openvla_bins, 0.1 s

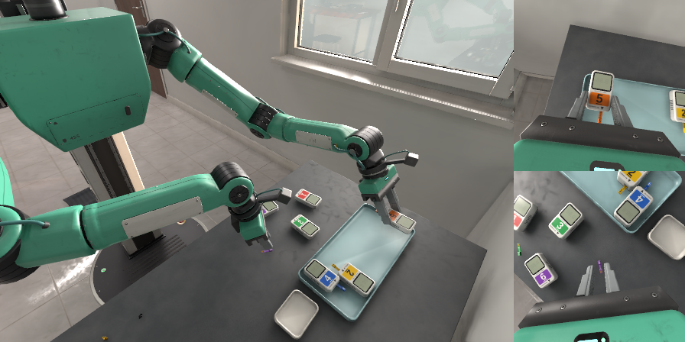R 23 170 647, 35 70 63, 12 63 -77, 19. L 357 115 695, 43 88 19, -72 46 -52, 44. Camera 589, -2 -78 -63

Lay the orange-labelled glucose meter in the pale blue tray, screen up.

128 129 128 128 128 128 44 128 128 128 128 128 128 70
